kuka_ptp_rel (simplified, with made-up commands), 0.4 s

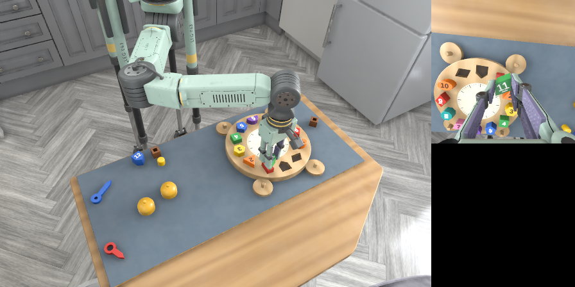R joints 37 95 -83 92 -85 97 50, 765 88 113, 0 0 -100, 9 -100 0, 28. Torso joints 581. Base. Camera 1205 -324 838, -58 31 -75, 47 88 0

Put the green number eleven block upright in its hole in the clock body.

PTP_REL {A1 -11.07, A2 -0.39, A3 -1.89, A4 -3.80, A5 -0.75, A6 -1.62, A7 31.79}
GRIP(19.2)
